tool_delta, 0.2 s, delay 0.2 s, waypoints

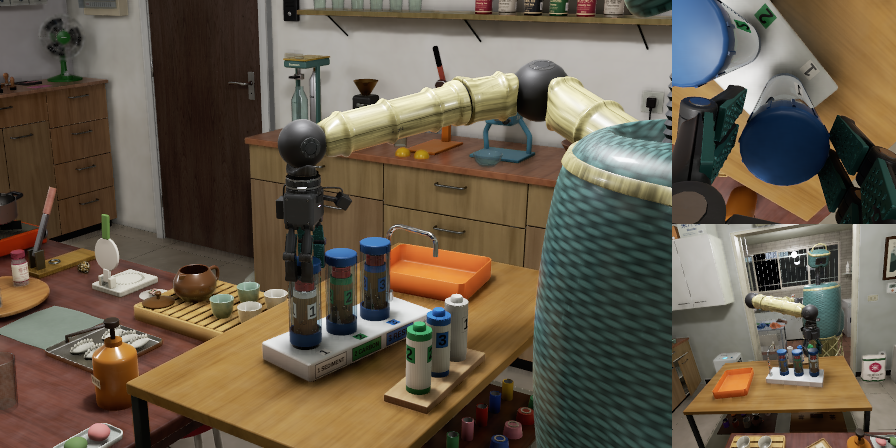R -61 529 1454, 1 100 0, -24 0 -97, 70. Base. Camera 1616, 0 29 96, 100 1 0

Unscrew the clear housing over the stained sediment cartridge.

R501500501499500597500 B501500500
